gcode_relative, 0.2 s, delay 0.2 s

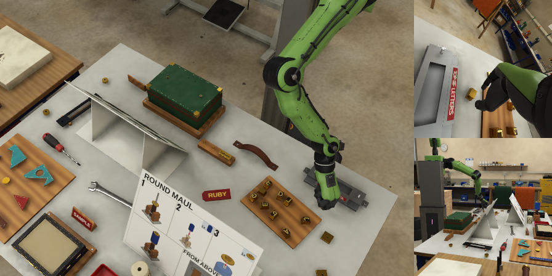R 184 -558 862, -17 -10 -98, 72 -69 -6, 19, tips 15 23 125, 15 71 126, 6 44 74, -10 40 66. Base. Camera 119 -1312 2150, -25 53 -81, 91 41 -1

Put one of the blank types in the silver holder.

G91 G1 X5.2 Y4.7 Z-7.9 A-0.4 B0.1 C0.5 S19.0
